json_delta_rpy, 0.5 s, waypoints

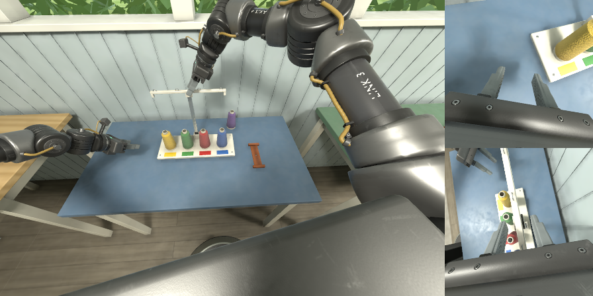R 702 -29 311, 11 53 -84, 98 -19 0, 42. L 666 287 93, 48 -43 -76, -66 -75 0, 50. Base. Head -14 52. Camera 124 -18 638, 60 -15 -79, -25 -97 0

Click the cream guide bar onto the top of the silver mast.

{"right": {"position": {"x": -2.0, "y": -5.7, "z": 96.6}, "rotation": {"roll": 0.0, "pitch": 0.1, "yaw": 0.0}}, "left": {"position": {"x": -0.4, "y": -0.2, "z": 0.4}, "rotation": {"roll": 0.1, "pitch": -0.1, "yaw": 0.0}}}
